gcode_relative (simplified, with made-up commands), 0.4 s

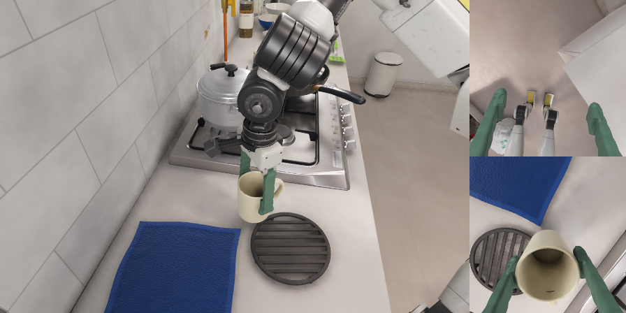R 526 -502 971, 0 -1 -100, -11 -99 1, 80. L 512 -18 1035, 0 0 -100, 0 -100 0, 124. Camera 791 -181 1456, -40 -62 -67, -84 55 0

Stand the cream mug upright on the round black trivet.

T1 G91 G1 X-20.0 Y77.0 Z0.6 A0.0 B-0.1 C-6.8 S59.8
